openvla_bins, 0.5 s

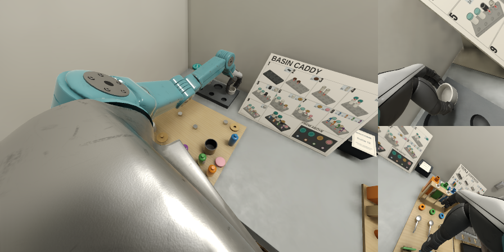R 536 319 190, 1 57 82, 83 -47 31, 96, tips 15 -12 123, 21 106 124, 4 106 125. L 252 -222 746, 0 57 82, -83 46 -32, 47, tips 16 -15 124, 22 -77 125, 4 -76 125. Base. Camera 539, 0 -57 -82

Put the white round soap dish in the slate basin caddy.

128 128 128 128 128 128 255 128 128 128 128 128 128 128 128 128 128 132 135 128 128 128 85 128 128 128 128 128 128 128 128 128 128 128 128
